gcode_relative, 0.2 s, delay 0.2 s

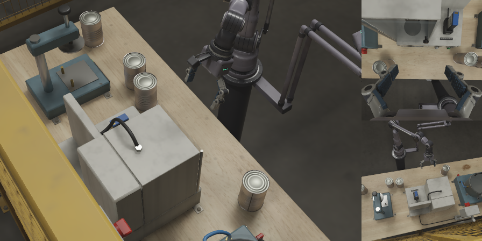R 373 220 306, 34 0 -94, 0 -100 0, 106. Camera 962 901 1376, -37 -48 -80, -82 58 3

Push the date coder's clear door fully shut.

G4 P0
